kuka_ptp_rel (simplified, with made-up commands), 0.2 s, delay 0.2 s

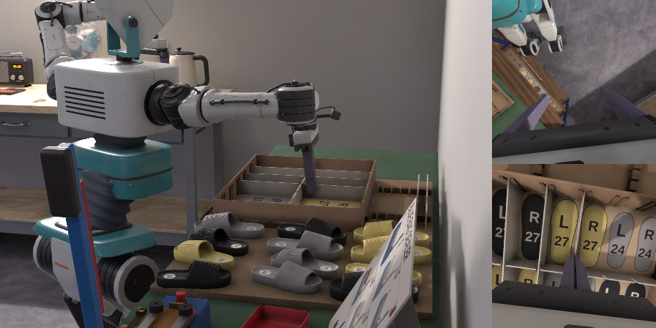R joints 123 80 -125 121 -94 86 102, 372 -398 48, 5 -11 -99, -88 -47 0, 2. L joints -28 131 49 106 128 -91 43, 393 273 251, 0 0 -100, 0 100 0, 128. Torso joints 299. Base. Camera -1180 -1549 626, 72 65 -26, 66 -75 -1

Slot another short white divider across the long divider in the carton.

R: PTP_REL {A1 0.42, A2 0.12, A3 0.46, A4 0.14, A5 0.40, A6 0.74, A7 -0.05}
R: GRIP(14.6)
L: PTP_REL {A1 0.09, A2 -0.12, A3 -0.01, A4 0.10, A5 -0.02, A6 -0.03, A7 0.02}
